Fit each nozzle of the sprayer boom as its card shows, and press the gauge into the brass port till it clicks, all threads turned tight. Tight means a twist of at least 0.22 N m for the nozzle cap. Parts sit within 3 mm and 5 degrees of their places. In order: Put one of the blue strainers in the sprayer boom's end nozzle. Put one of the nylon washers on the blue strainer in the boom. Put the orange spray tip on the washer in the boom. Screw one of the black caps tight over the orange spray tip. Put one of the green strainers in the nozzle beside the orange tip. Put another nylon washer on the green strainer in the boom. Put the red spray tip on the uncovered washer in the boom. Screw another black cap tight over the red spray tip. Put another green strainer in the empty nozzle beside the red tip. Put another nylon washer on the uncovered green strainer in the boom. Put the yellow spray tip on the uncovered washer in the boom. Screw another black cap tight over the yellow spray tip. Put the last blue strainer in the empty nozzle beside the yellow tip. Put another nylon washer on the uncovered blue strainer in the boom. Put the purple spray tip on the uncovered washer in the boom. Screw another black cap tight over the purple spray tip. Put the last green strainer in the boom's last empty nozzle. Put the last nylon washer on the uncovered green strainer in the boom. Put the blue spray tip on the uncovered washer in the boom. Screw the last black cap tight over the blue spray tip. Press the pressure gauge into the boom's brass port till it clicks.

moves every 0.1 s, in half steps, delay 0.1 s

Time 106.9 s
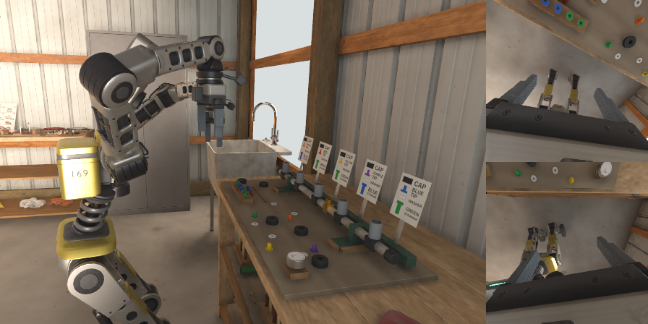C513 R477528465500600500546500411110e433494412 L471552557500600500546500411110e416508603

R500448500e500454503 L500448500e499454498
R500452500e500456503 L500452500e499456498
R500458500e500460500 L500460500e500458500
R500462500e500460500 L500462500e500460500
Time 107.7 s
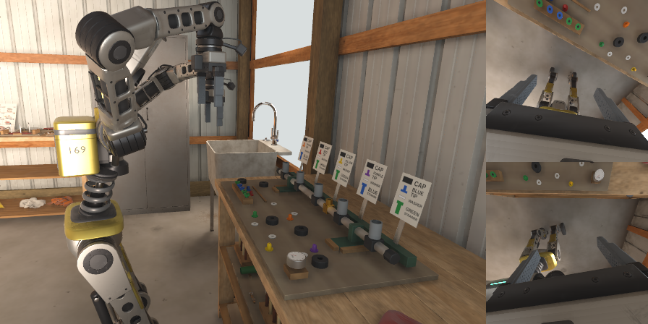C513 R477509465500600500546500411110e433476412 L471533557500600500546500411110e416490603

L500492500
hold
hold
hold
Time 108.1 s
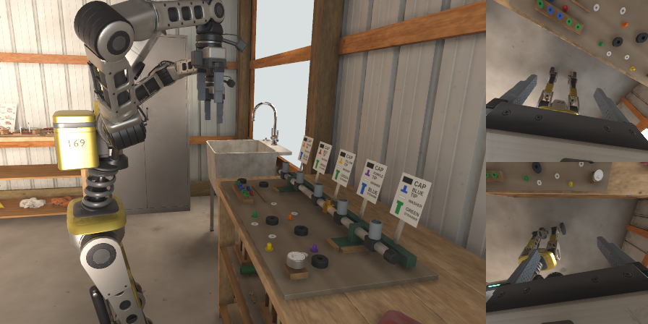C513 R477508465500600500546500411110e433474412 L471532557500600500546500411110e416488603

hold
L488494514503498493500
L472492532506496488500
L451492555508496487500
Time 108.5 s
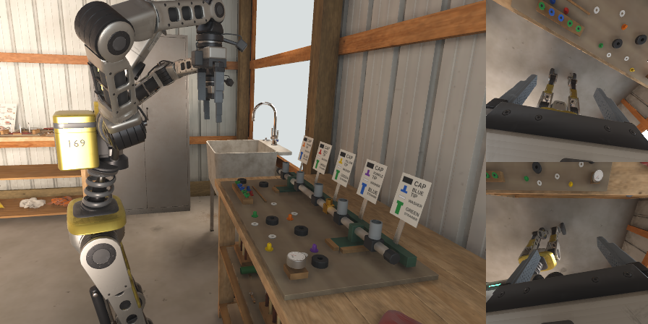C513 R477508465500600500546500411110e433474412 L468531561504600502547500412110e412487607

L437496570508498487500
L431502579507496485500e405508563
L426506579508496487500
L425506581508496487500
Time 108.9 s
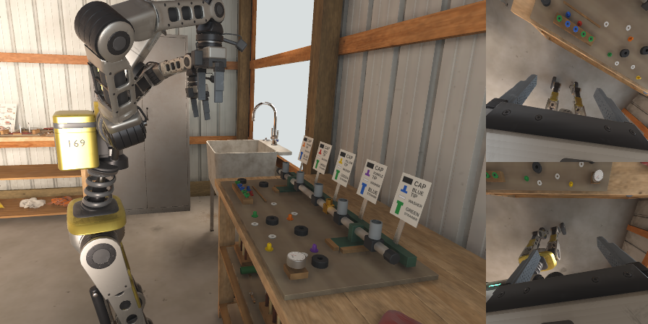C513 R477508465500600500546500411110e433474412 L454531577515599508549500413110e393490620

L425508581508496487500
L425510581508496487500
L426512582511496487500
L428512581511496487500
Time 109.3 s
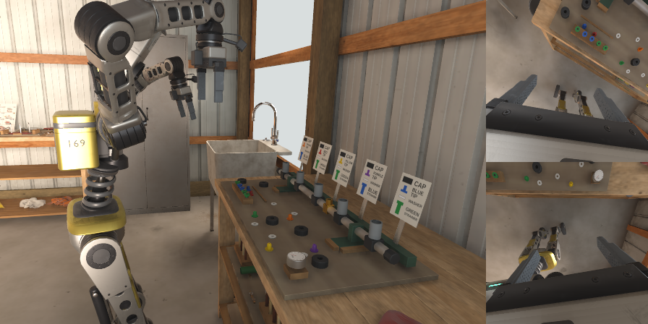C513 R477508465500600500546500411110e433474412 L438533594525596515552500414110e370501630

L426514579509496489500
L426516579508496487500
L425518581508496487500
L425520581509496489500
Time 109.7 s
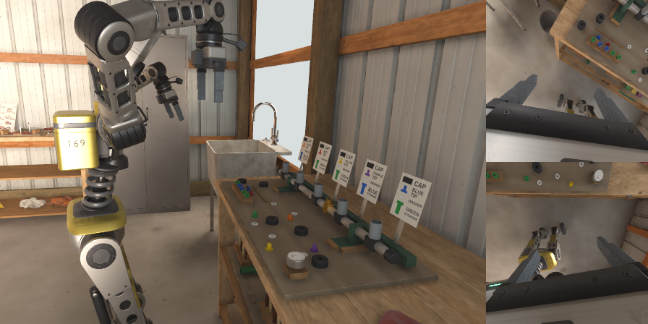C513 R477508465500600500546500411110e433474412 L422537612534592521554499416110e346519630

L426522579509496489500
L429524580511496487500e418602453
L428526578511494487500
L430530577508496487500
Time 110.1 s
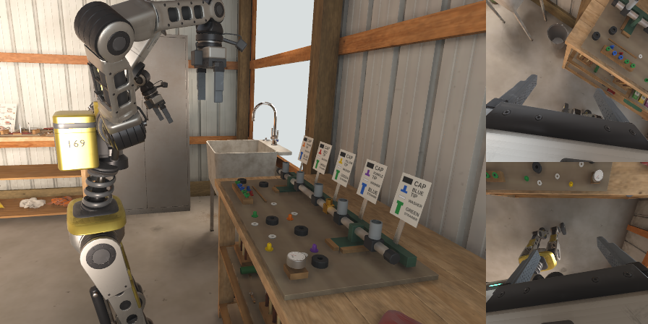C513 R477508465500600500546500411110e433474412 L406542629542586529556500417110e328540620

L428534578508496487500e437574422
L430540577511496487500e444566417
L430544574511494487500e462564422
L437554570511496487500e477564426
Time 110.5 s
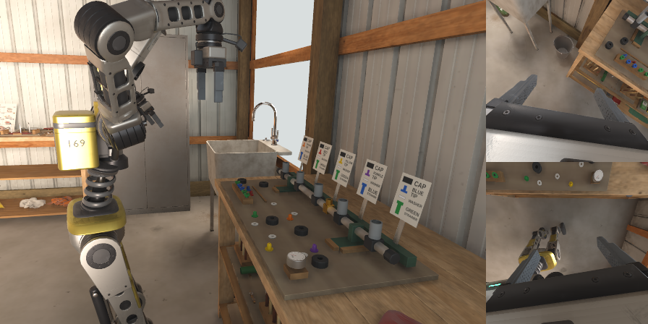C513 R477508465500600500546500411110e433474412 L391550645549579535559499419110e316556603

L444562562511496487500e482558427
L458564545511496487500e490552431
L475556527509496489500e497546441
L490540514507496493500e503532459
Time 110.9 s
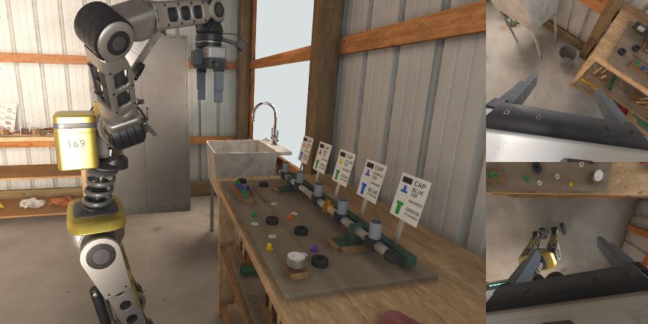C513 R477508465500600500546500411110e433474412 L382563655556572542561499421110e314568589

L497524507505498497500
L501510502503500498500
hold
hold
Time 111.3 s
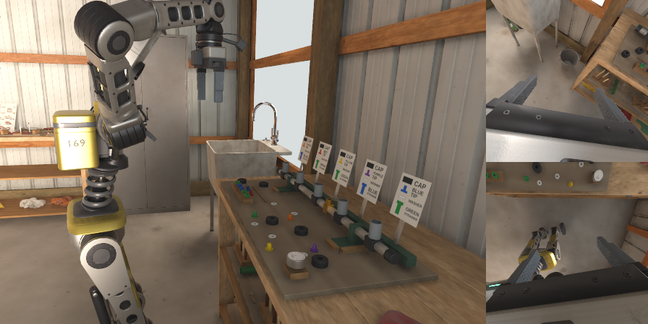C513 R477508465500600500546500411110e433474412 L381567656557569544561500421110e314570585

hold
B500500497
B500500489
B500500478
B500500466
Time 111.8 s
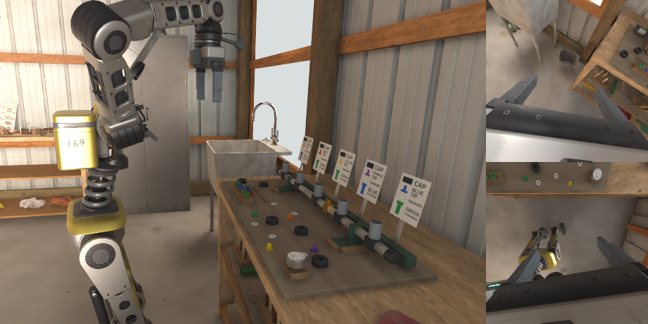C513 R476508462500600500543500410110e430474410 L386567656558569542559500419110e317570588

R499500498 L502500499 B500500455
B500500445
L502500499 B500500437
B500500430
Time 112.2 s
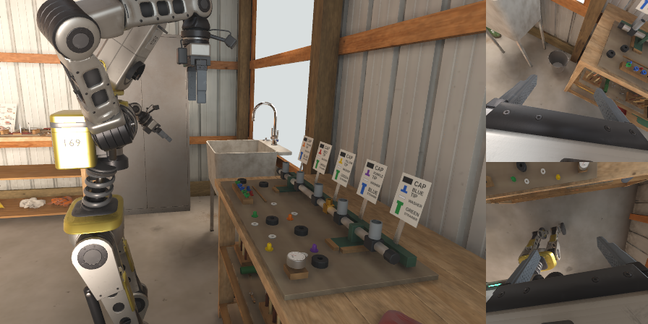C513 R468508448500600500528500404110e415474404 L410567654564570533545500411110e330570597

L502498499 B500500425
R499500498 B500500422
L500500500 B500500422
B500500423
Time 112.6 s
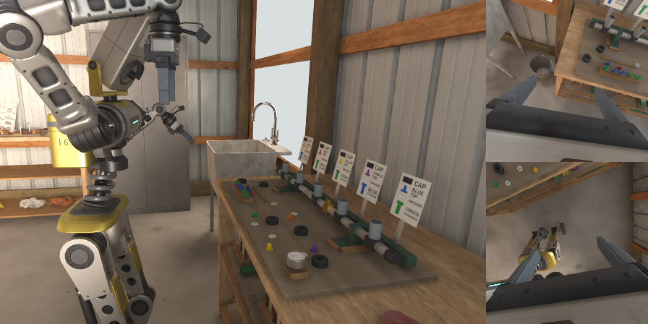C513 R452508431500600500506500400110e391474400 L444567644570570517524500403110e353570608

B500500425
B500500429
B500500436
B500500445
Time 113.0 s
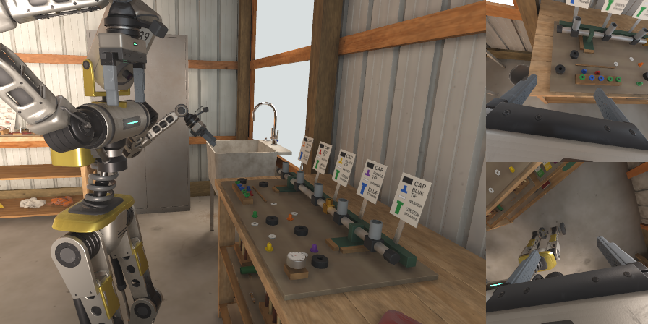C513 R435508418500600500484500401110e368474401 L472567628572570502502500400110e375570612

B500500454
R503500500 L498500501 B500500464
B500500475
B500500488
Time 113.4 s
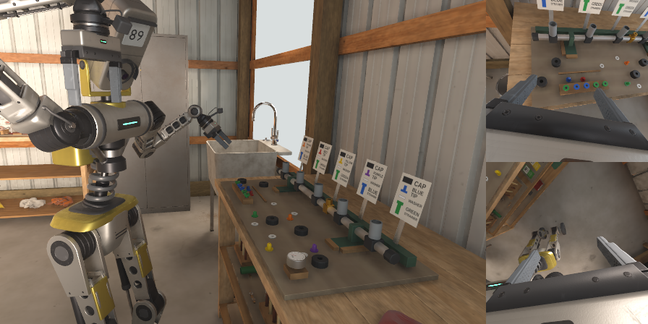C513 R425508413500600500473500404110e357474403 L485567618572570494491500400110e387570612

R501498502 L498500504 B504500497
B516500501
B531500500
B545500500
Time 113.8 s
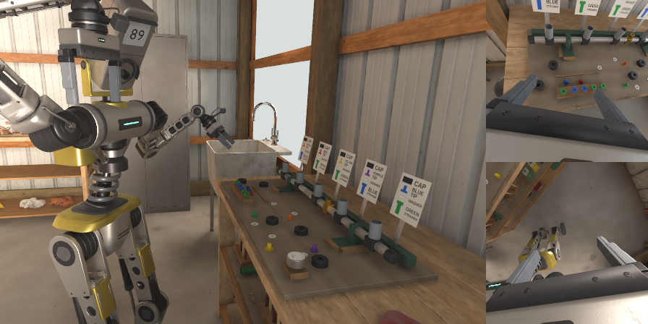C513 R430508411500600500473500404110e362474402 L491566616572569493491500400110e394570610

B554500500
L503500498 B559500500
B558500500
B552500500
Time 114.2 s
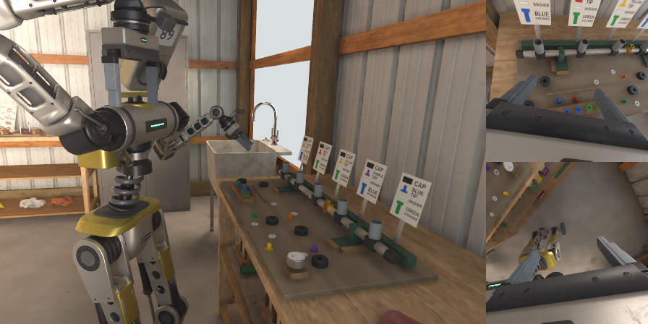C513 R454508404500600500473500404110e386474395 L515567609572570493491500400110e417570604

B543500500
B530500500
B515500500
B503500506
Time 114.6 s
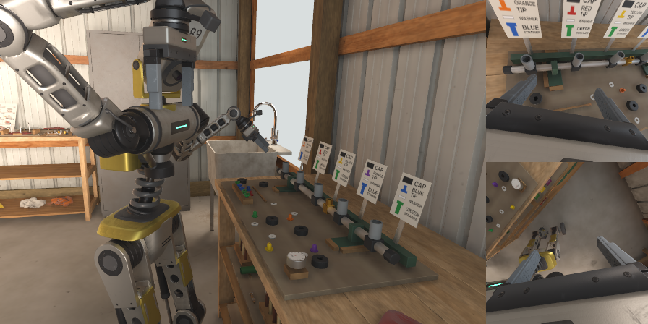C513 R469508400499600500473500404110e399474391 L529567605571570493491500400110e431570600

B498500520
R498500501 L497500502 B498500531
B500500529
B501500515
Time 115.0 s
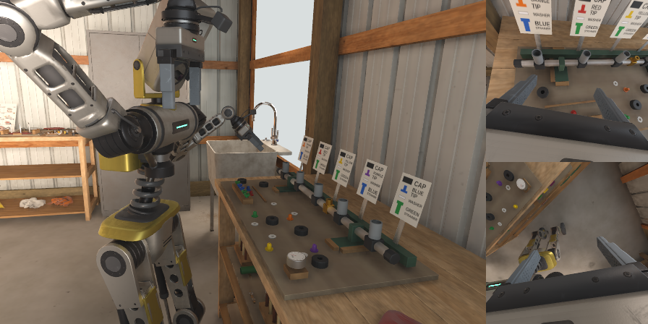C513 R474508404500600500480500402110e406474390 L520567612572570499498500400110e423570600

hold
hold
hold
R500500500
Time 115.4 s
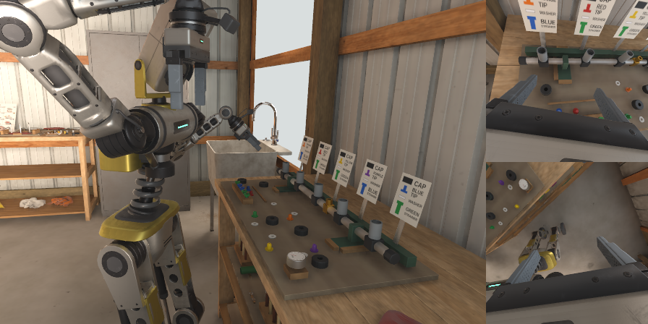C513 R474508404500600500480500402110e407474390 L519567613572569499498500400110e422570600

hold
hold
L485504493500496514460
L469512488500492527460
L454528481500490534460
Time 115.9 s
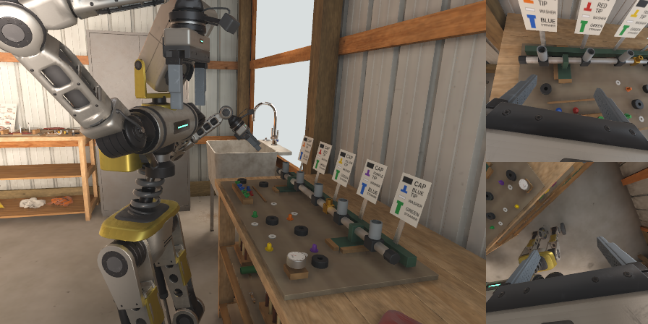C513 R474508404500600500480500402110e407474390 L517567612567574500500500400086e422567602

L447546474498488536464e482482503
L447560474497488534500e476482497
L452568478497490534500e471464504
L457574481496490535500e476452512
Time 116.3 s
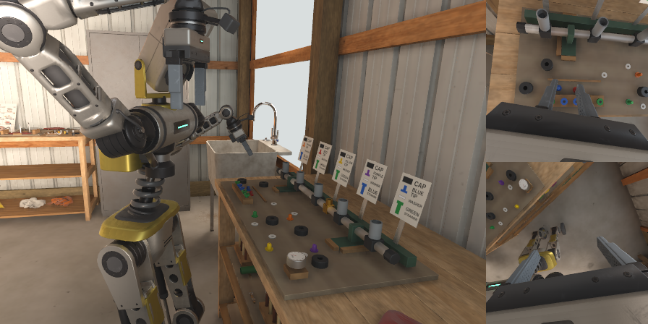C513 R474508404500600500480500402110e407474390 L506578607546589504509500400035e416561602

L465578486496490535500e488446521
L473580490494490533500
L479578491494490533500
L484568494494488533500
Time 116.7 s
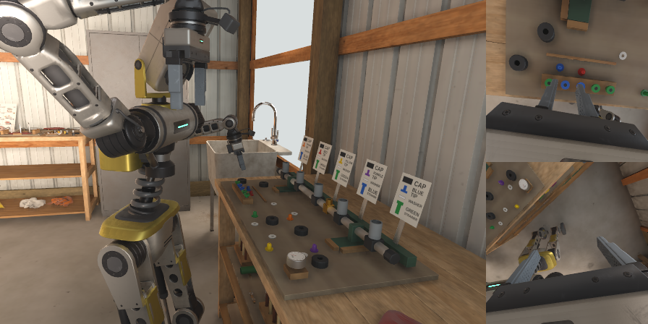C513 R474508404500600500480500402110e407474390 L499595604522598503516500401035e417552607

L488552496493490532500
L492534499495492523500e538492519
L494518499498496514500e524500510
L499506498499498506500
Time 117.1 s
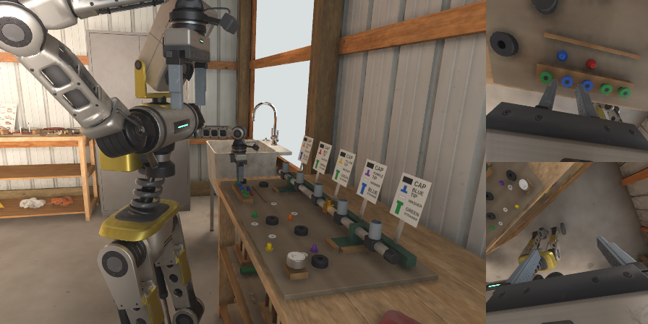C513 R474508404500600500480500402110e407474390 L497605603501600501523500403035e425550612

hold
hold
hold
hold
L500516500
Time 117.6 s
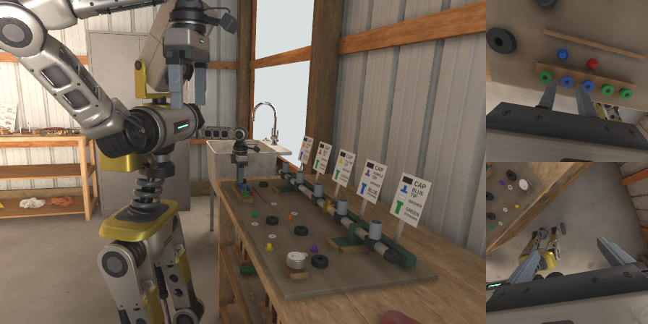C513 R474508404500600500480500402110e407474390 L497605603500600500523500403035e425550612

L500528500
L501524502
L500512500
L502504499
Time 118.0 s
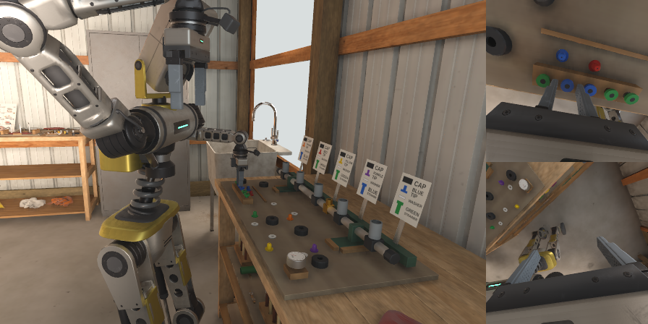C513 R474508404500600500480500402110e407474390 L497610603500600500523500403035e426550612

hold
L500500500
hold
L500500500500500500485
L500500500
hold
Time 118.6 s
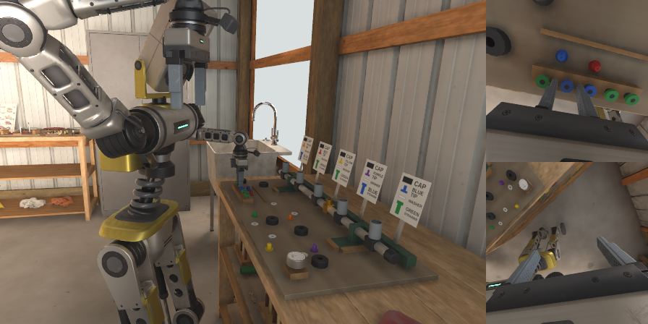C513 R474508404500600500480500402110e407474390 L497610603500600500523500403024e426550612

hold
L500498500500500500496
L500482500
L500464500e499502498
L501440502e500502500
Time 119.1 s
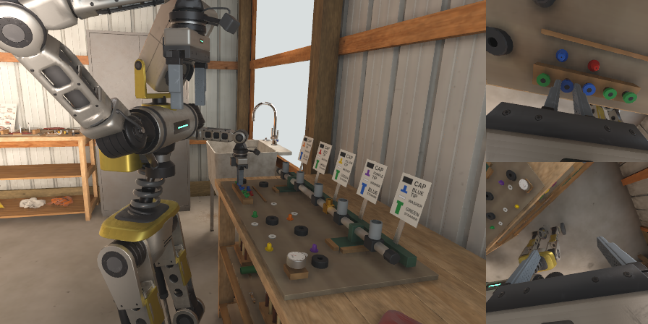C513 R474508404500600500480500402110e407474390 L497606603500600500523500403024e425550612

L505422504
L521416512e526468519
L539418524e546448526
L558430533e561448528
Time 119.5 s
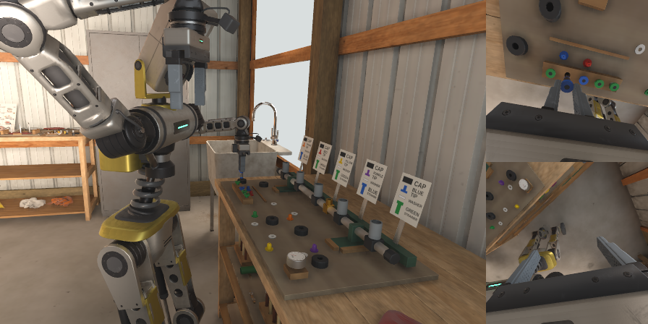C513 R474508404500600500480500402110e407474390 L501589606500600500523500403024e431544615

L569444539
L577456543
L581462548
L584468549
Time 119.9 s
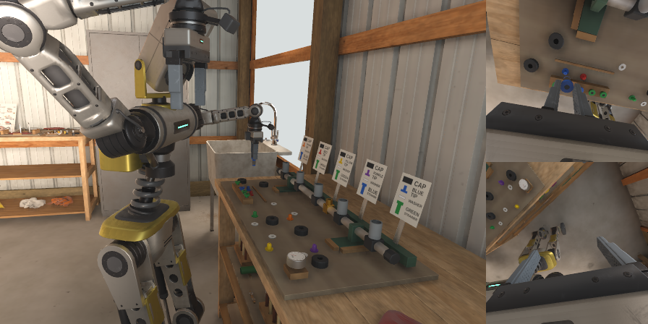C513 R474508404500600500480500402110e407474390 L517578615500600500523500403024e447536619

L584474549
L585478550
L586482552
L586488552
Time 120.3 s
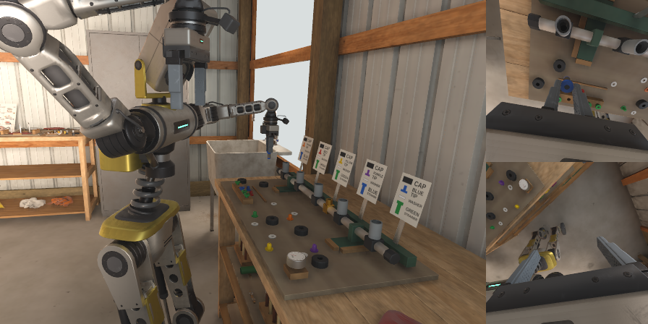C513 R474508404500600500480500402110e407474390 L536573625500600499523499403024e465529618

L583494551
L574500545502500499500
L561508538
L535516524
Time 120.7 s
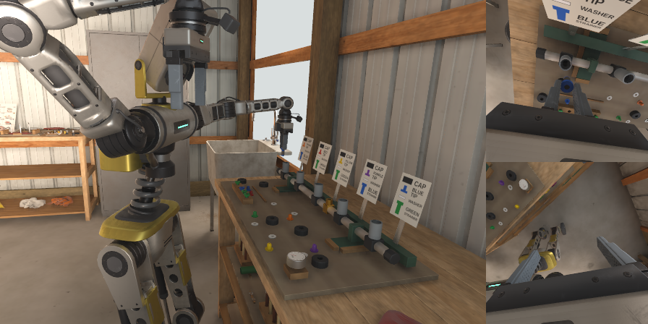C513 R474508404500600500480500402110e407474390 L552573634500600499523499403024e484524612

L514522512
L502518506
L500510503
L500504500
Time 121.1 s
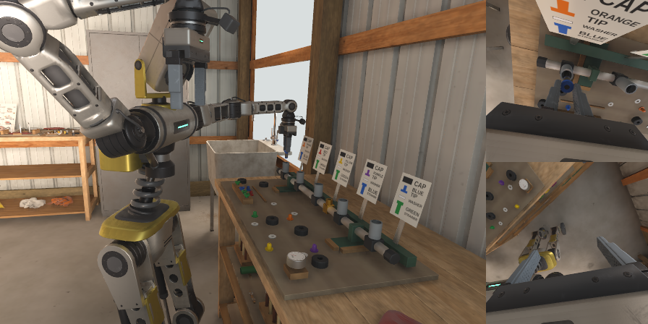C513 R474508404500600500480500402110e407474390 L554576636500600500523500403024e486524611

hold
hold
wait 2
L498516501
L498534501
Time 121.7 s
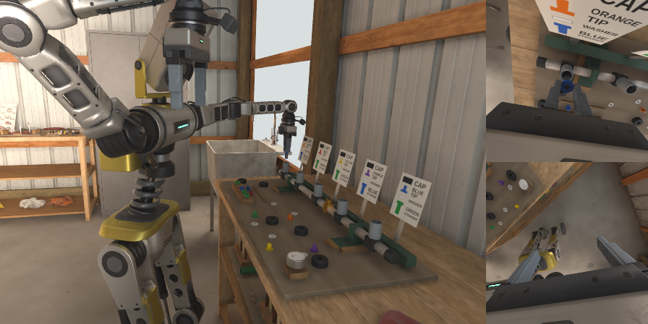C513 R474508404500600500480500402110e407474390 L554577636500600500523500403024e486525611

L498546501
L500546500
L500540500
L500532500
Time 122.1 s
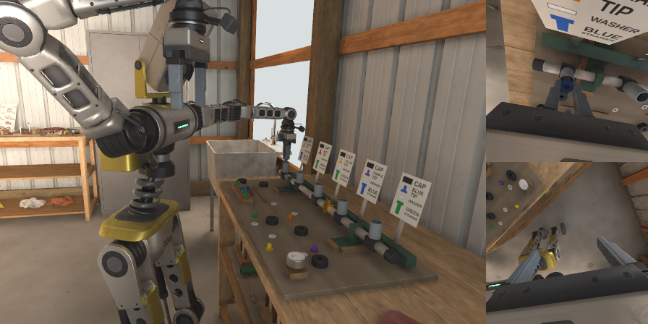C513 R474508404500600500480500402110e407474390 L553587636500600500523500403024e486527611

Re500500500 L500520500e503498498
L500510500
hold
L500502500
